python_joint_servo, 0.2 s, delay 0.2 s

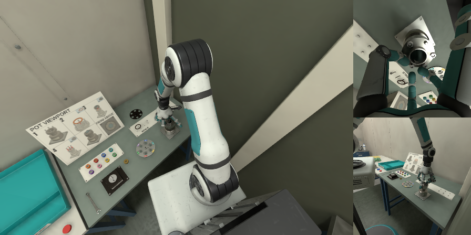R joints -1 33 115 1 32 -113, 536 10 119, 0 0 -100, -39 92 0, 27, tips 0 -23 131, 111 -36 130, 12 17 133, -13 17 132, -111 -36 131. Torso joints 807. Camera 10 158 885, 55 -24 -80, -40 -92 0
arm.servo_j([-0.016, 0.570, 2.001, 0.011, 0.566, -1.969])
arm.gripper.move(0.027)
arm.move_thumb(0.000, -0.023, 0.131)
arm.move_index(0.111, -0.036, 0.130)
arm.move_middle(0.012, 0.017, 0.133)
arm.move_ring(-0.013, 0.017, 0.132)
arm.move_little(-0.111, -0.036, 0.131)
torso.move(0.807)

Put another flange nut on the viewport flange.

arm.servo_j([-0.017, 0.546, 2.000, 0.010, 0.593, -1.958])
arm.gripper.move(0.029)
arm.move_thumb(0.000, -0.025, 0.135)
arm.move_index(0.112, -0.037, 0.129)
arm.move_little(-0.113, -0.037, 0.129)
